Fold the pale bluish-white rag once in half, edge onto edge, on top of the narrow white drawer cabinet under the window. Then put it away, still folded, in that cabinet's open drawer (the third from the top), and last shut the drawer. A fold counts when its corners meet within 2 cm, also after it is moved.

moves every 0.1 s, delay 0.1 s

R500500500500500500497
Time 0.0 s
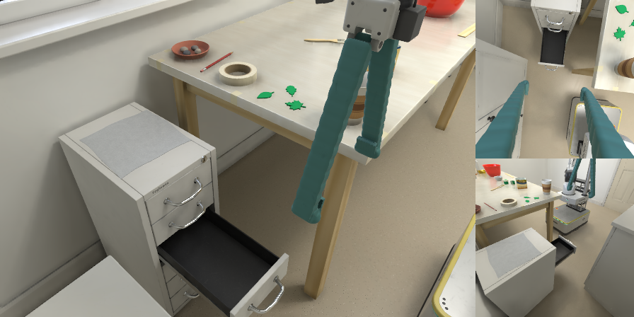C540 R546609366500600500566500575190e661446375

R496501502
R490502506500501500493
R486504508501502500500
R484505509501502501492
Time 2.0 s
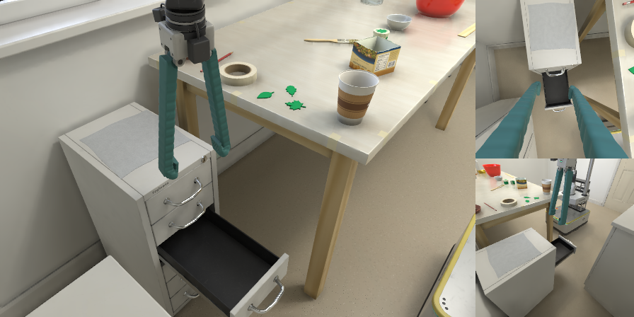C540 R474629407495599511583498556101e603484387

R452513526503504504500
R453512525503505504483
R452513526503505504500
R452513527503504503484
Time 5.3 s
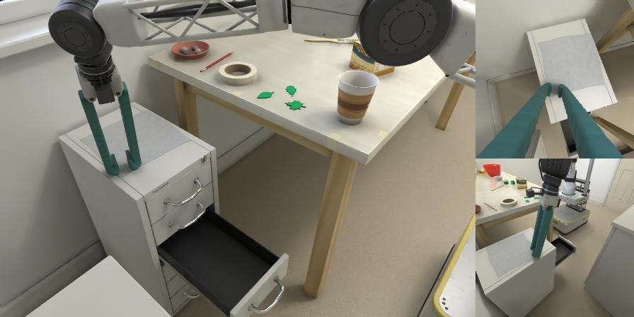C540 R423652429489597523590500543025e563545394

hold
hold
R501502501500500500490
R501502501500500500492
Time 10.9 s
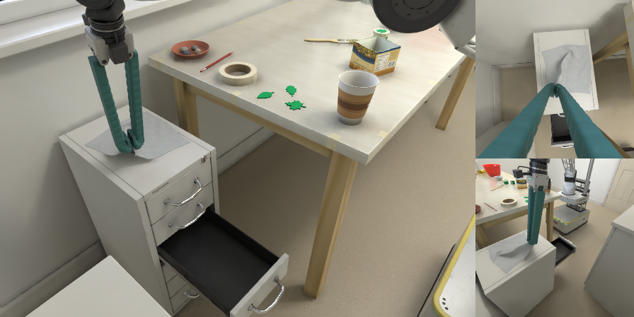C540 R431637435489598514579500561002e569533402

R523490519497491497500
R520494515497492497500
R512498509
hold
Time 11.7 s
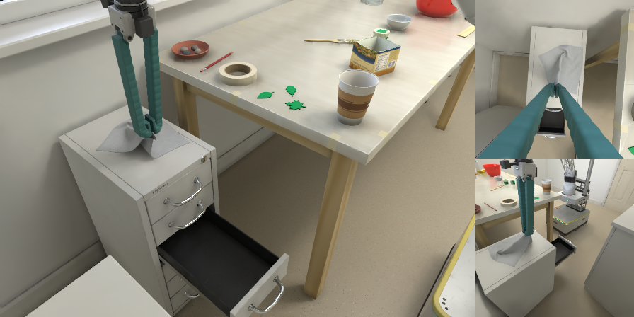C540 R441633443492599507570500572002e575525410

hold
R500499501
hold
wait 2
R509502508499496499500
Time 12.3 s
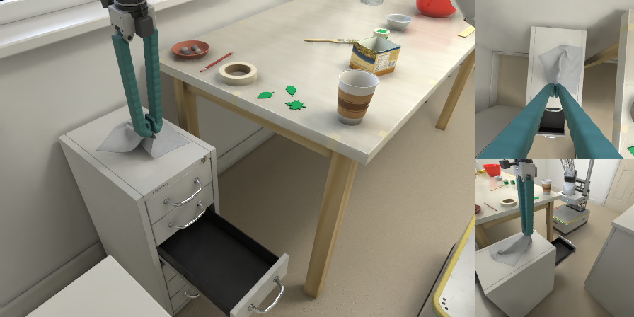C540 R441633443493599507570500572002e575525411

R518506517498491498500
R522512522497488497500
R521518521497488497500
R518525517498488497500
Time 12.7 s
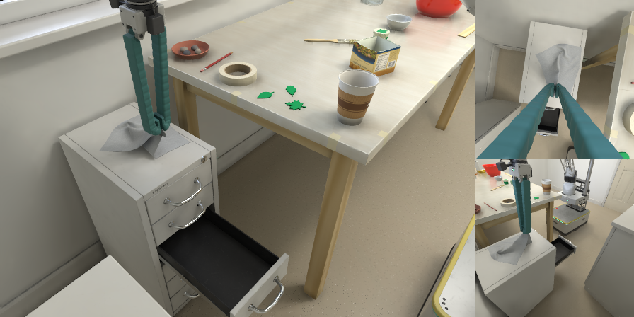C540 R447635449494600504562500579002e578522415

R515527514498488497500
R510530509499489496500
R506527505499491497500
R502516501499495498500
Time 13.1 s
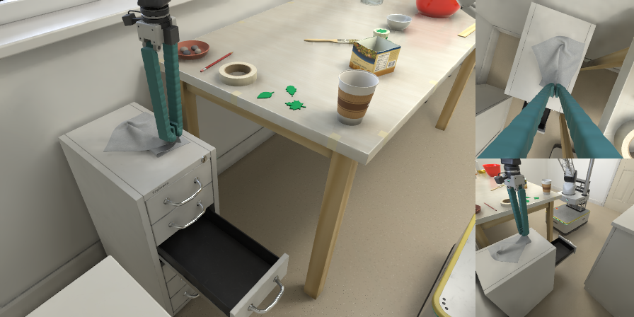C540 R453647455498600501547500588002e578524421

R501504501500498499500
R500499500
hold
hold
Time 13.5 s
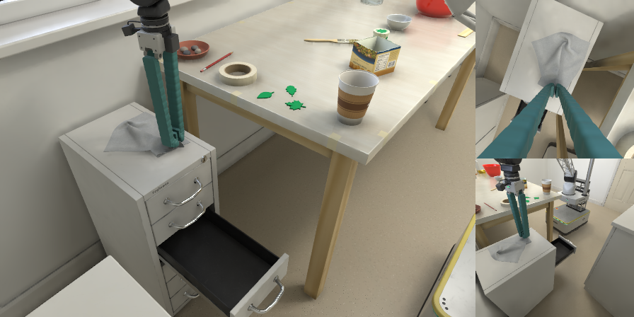C540 R454651455500600500543500590002e576527422

hold
R500500500500500500528
hold
hold
hold
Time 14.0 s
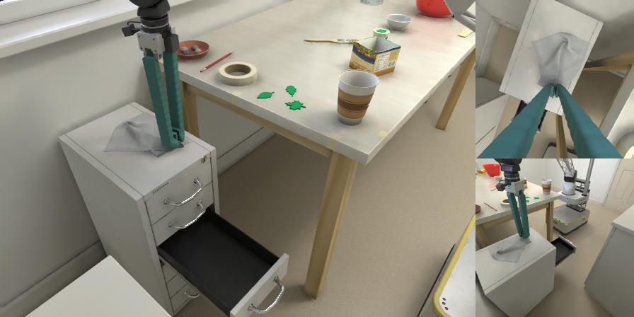C540 R454651455500600500543500590006e576527422

hold
hold
hold
hold
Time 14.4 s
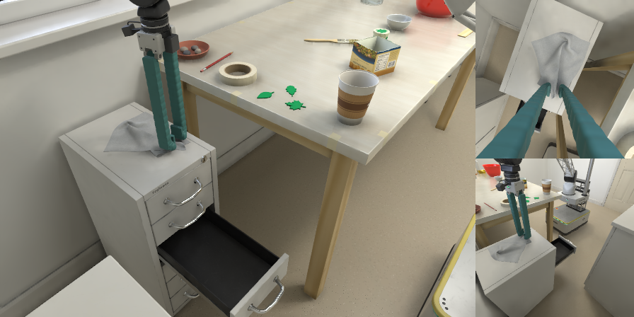C540 R454651455500600500543500590030e576527422

R500498500500501500503
R500491500500508500500
R500484500500515500505
R498479500500518501500
R493479501501518502510
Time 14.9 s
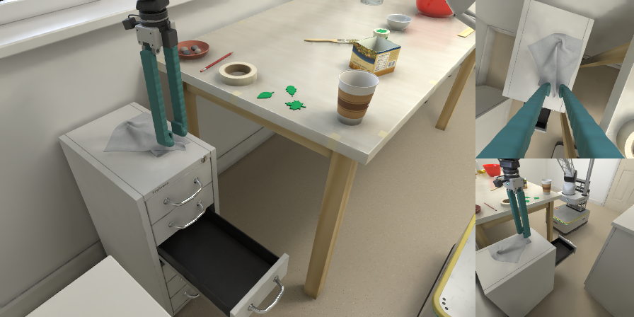C540 R454647455500600500555500583035e577526421

R478482501504515505500
R462488501507511508508
R449494502510506510500
R444497503511502511507
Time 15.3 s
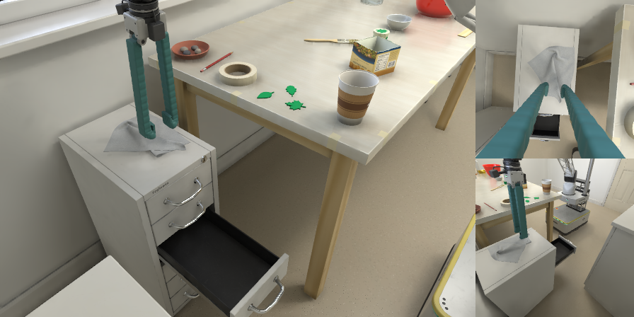C540 R442640456493599507571500571048e576527418

R442500503512500512500
R442498502512500513506
R444499502512500513500
R449499502511499512500
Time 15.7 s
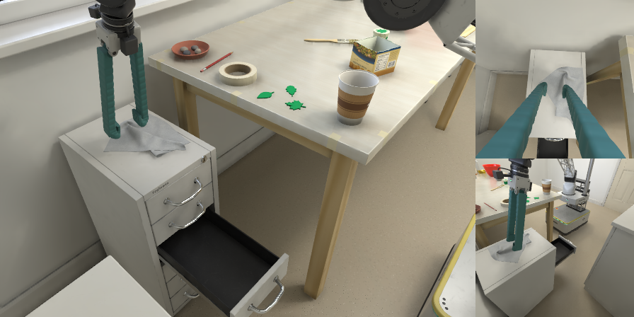C540 R419639457478595523572500570058e569537411

R462499503509499509500
R475498502506499506500
R488499501503500504500
R495500501501500502503
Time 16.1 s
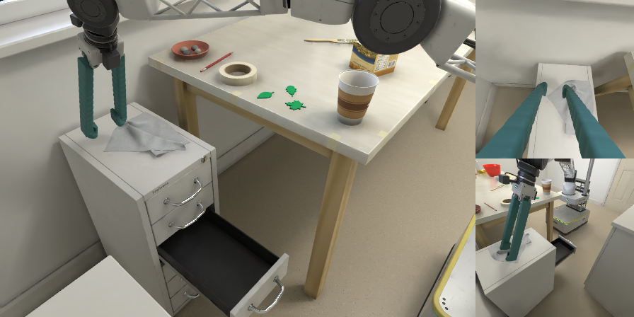C540 R405639457470590532571499570058e565545405

hold
hold
hold
hold
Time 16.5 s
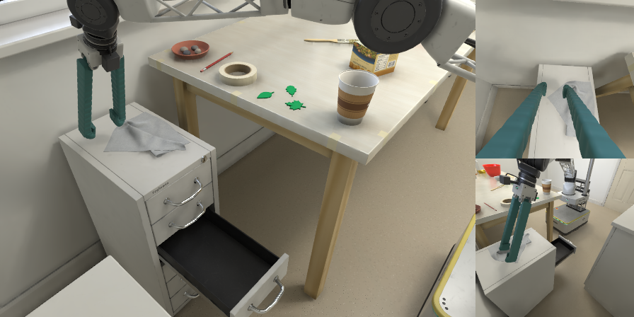C540 R404639458469589532571500570061e565544405

hold
R502506498500499500485
R503513495499499499472
R504516494498499498500
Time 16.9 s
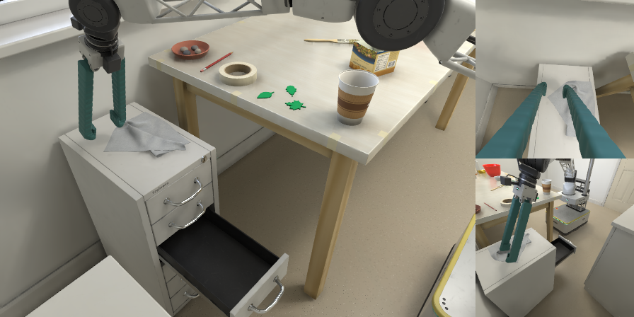C540 R405641457469589532571500571061e565543405

R503517494498499498464
R503516495498499498500
R502516495
R501516498
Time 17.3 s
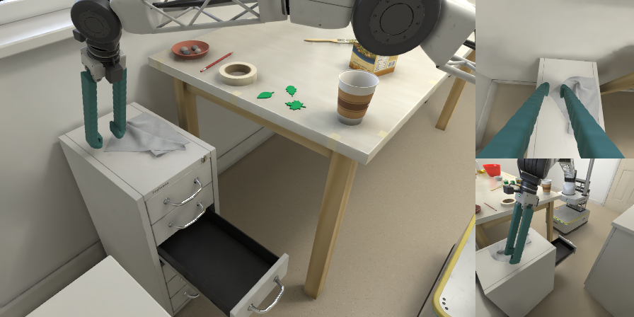C540 R406648454471591529570500571037e564545405

R501510499
R501506500
hold
hold
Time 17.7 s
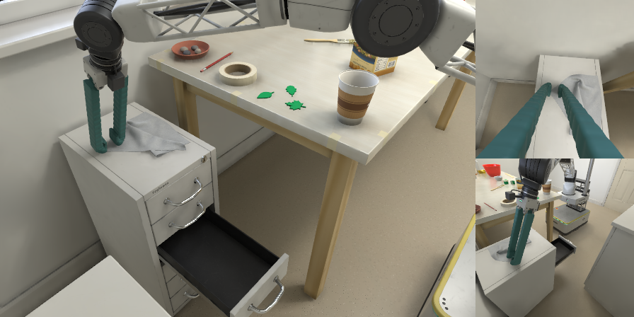C540 R406652454471591529570500571025e564546405

R500502501499500500490
R500502501499500500490
R500502500500500500490
R500502500500500500490
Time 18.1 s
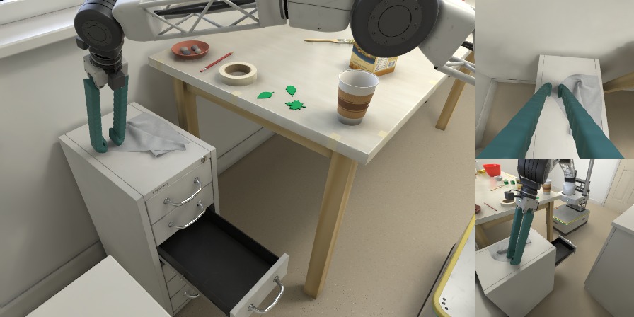C540 R406652454471591528570500571021e564546405

R500502500500500500491
R500502501500500500492
R500502500500500500492
R500502500500500500492
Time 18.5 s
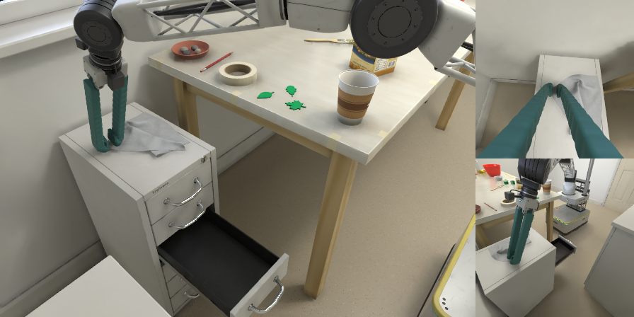C540 R406652454471591528570500571015e564546405

R500502500500500500494
hold
hold
hold
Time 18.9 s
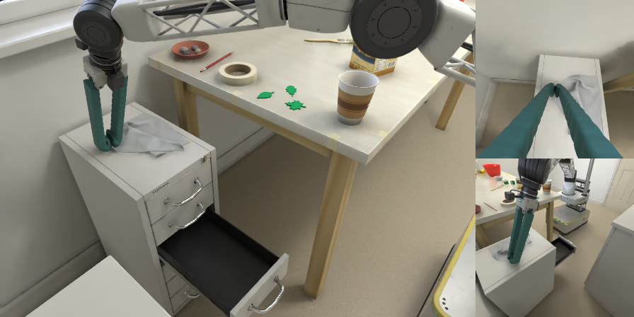C540 R406652454471591528570500571003e564547405

R500501501500500500495
hold
hold
hold
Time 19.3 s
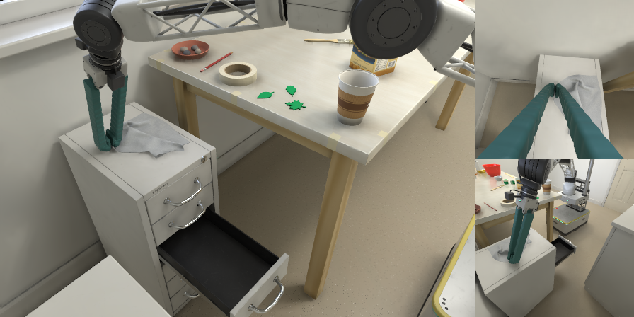C540 R406652454471591528570500571002e564547405

hold
hold
R500499501500499500500
R501489503500495500500
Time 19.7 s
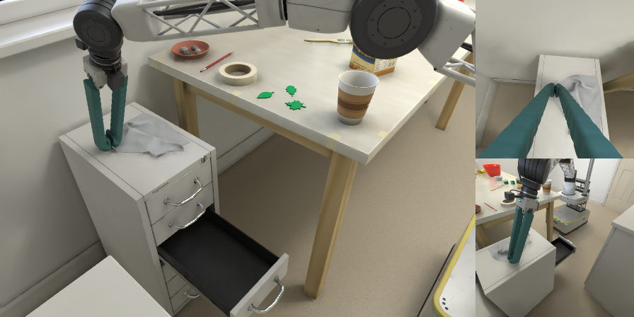C540 R406652454471591528570500572001e564547405

R502477507500490500500
R505468513500486501500
R507471518499485500500
R508473523499485500500
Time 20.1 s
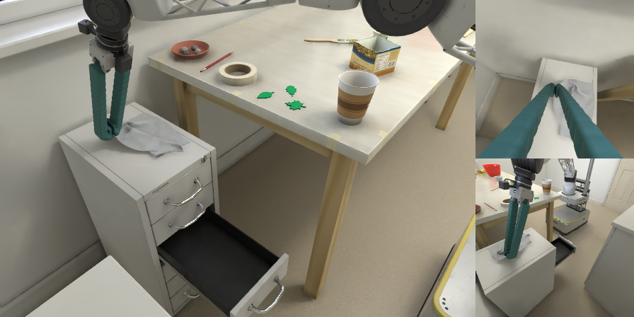C540 R408643458467591524558500581001e568538408

R509479527499486500500
R511482530500487500500
R512488532500488500500
R510491530500489500500
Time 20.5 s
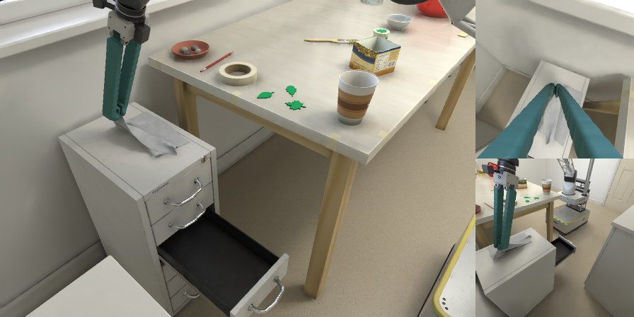C540 R412634469463591517541500591001e574529418

R509494526499490500500
R506499515
R502499506500498500500
hold
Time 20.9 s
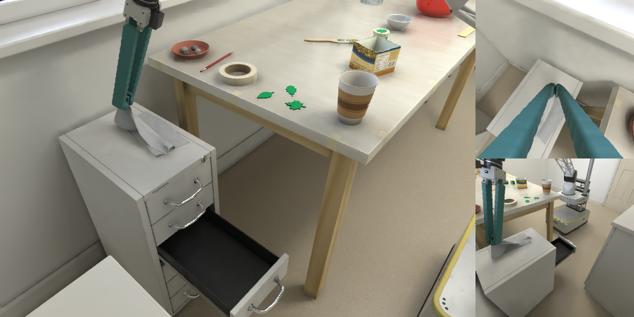C540 R415632478461591512530501595001e578527427

hold
hold
R501499500
hold
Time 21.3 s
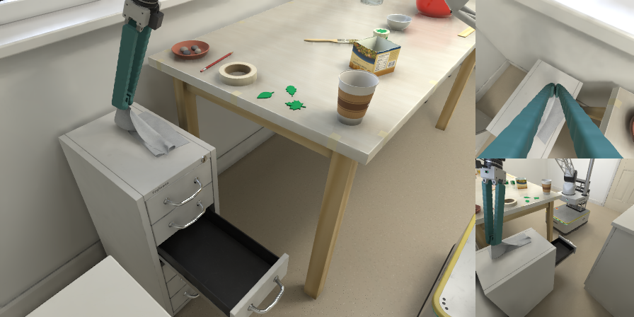C540 R415633478461591512530500595001e578527427

R502501505500498500500
R505504515500495499500
R508508524500491498500
R509514527499489498500
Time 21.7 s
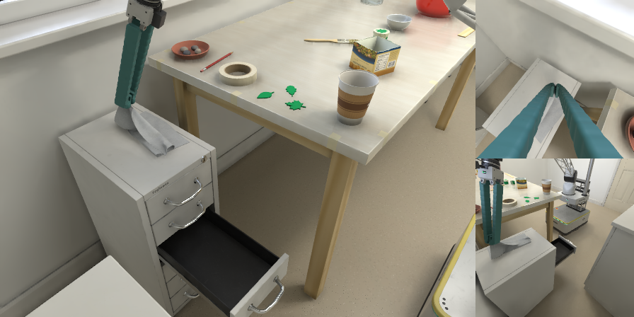C540 R416633482462592511526500597001e579527429

R509521525499488498500
R508525522499488499500
R506527515500489499500
R504528510500490499500
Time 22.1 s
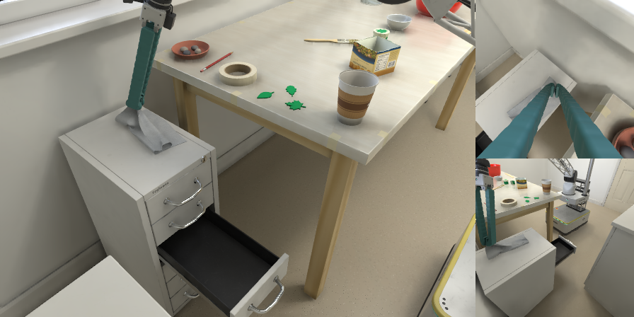C540 R420643492463593503509500600001e578535440

R501521504500493499500
R501512503500497499500
hold
hold
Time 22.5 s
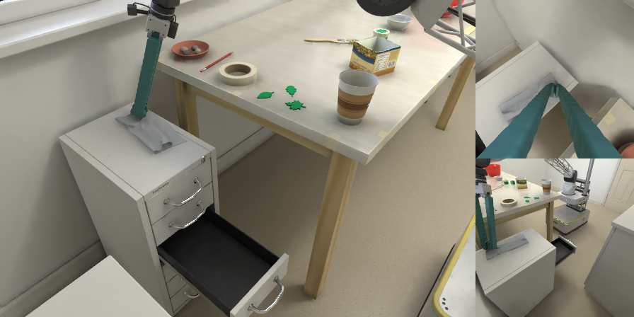C540 R421650494464593500500500600001e577542444

R500500500
hold
hold
hold
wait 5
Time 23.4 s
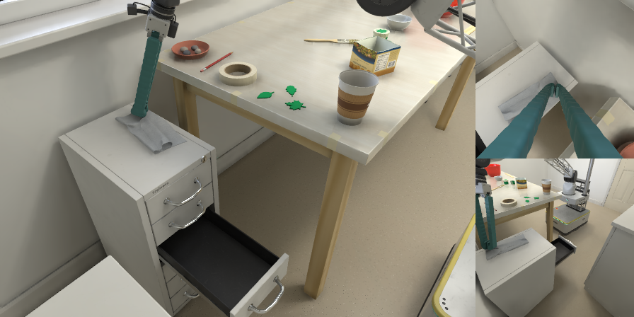C540 R421650494464593500501500600001e577542444

hold
hold
hold
hold
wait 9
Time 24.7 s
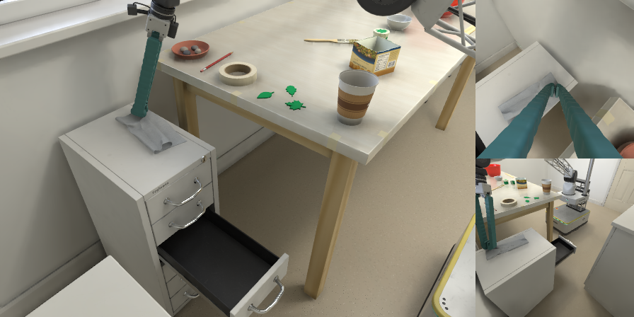C540 R421650494464593500501500600001e577542444

hold
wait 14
R500500500500499500529
hold
R500500500500500500500
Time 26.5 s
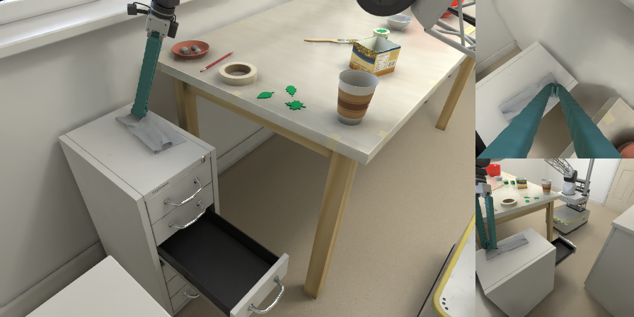C540 R421650494464593500500500600001e577542444

hold
hold
hold
hold
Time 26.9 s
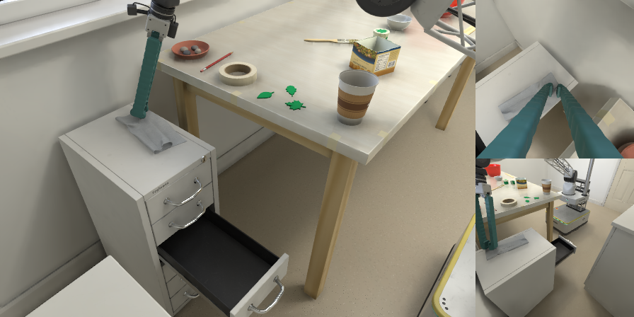C540 R420650494464593500500500600018e577542444

hold
R500494500
R500482500
R502473497500503499500
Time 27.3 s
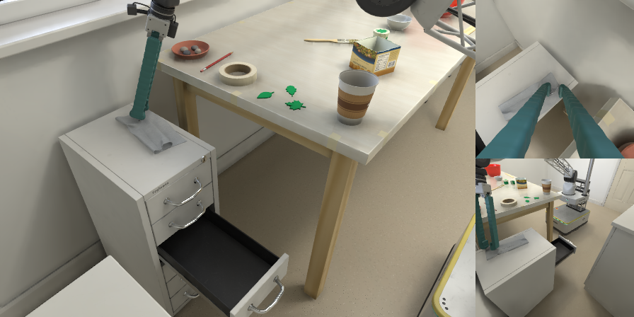C540 R420649494464593500500500600031e577542444

R505474489499509498500
R506481482499514497500
R508488479499516496500
R509497478498517495500
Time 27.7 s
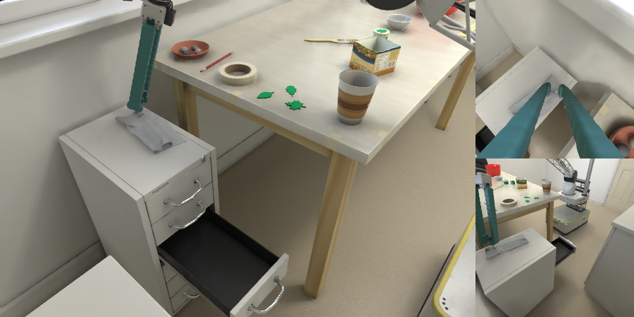C540 R422639490466594503511501599031e577537440

R509499479498518495500
R508498478498517496500
R509500478498517496500
R509500479498518495500
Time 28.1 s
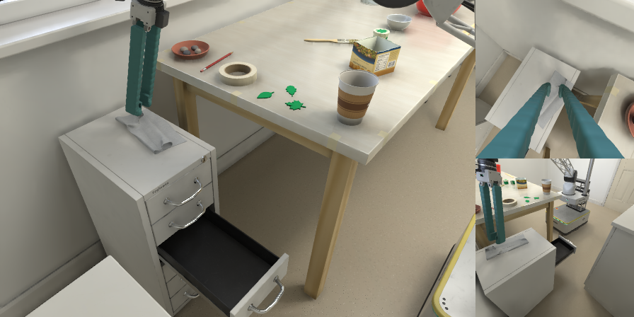C540 R425638481473596508536503593031e576534431

R509501478498518495500
R509501479498517495500
R509498478498517495500
R508501479498516495500
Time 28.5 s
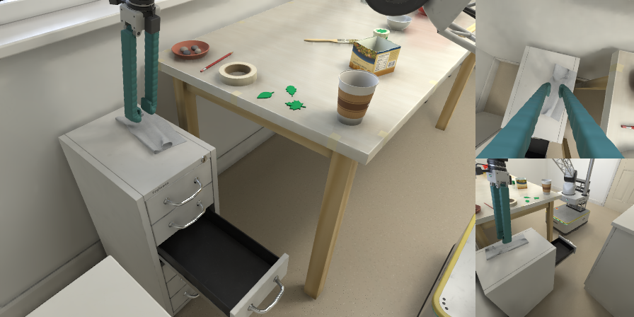C540 R429638472481598511559502581031e572536425

R508501481499515496500
R506500486499512497500
R504500492
hold
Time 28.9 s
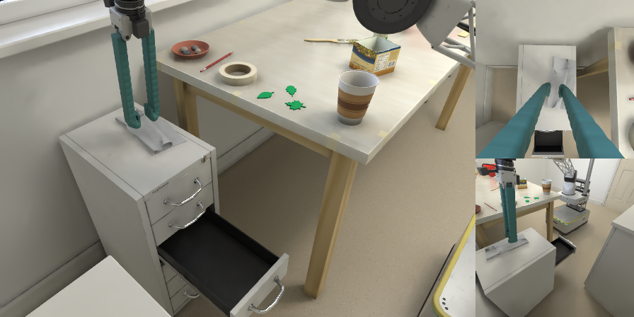C540 R432638464489599512575500566031e568543420

R501499500
hold
R500501500500500500488
R500507500502500500500
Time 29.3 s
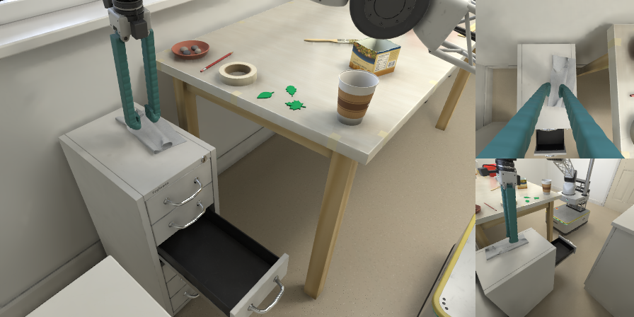C540 R432639463490599512576500565031e568544420

R500517500504500500484
R501525499505500500500
R501525500504500500500
R500520499
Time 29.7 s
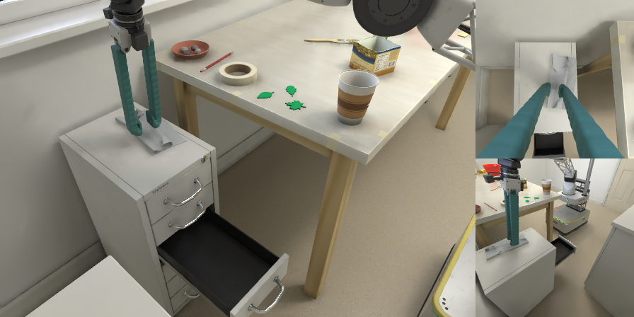C540 R432645463490598516576497565031e568541417

R500515500501500500500
R500508500
R501503501500500501508
R503501502
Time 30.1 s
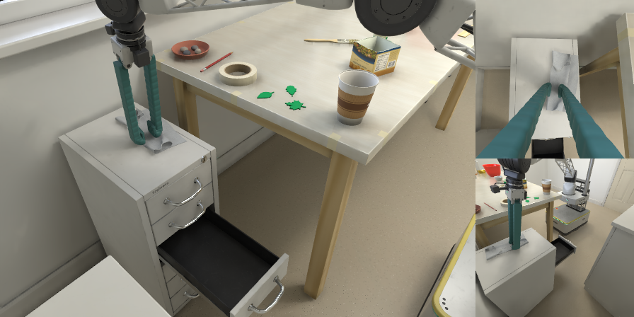C540 R432652463490598519576495565022e568541416

R504500504500500500534
R504500504
R505500504500500500538
R505500504
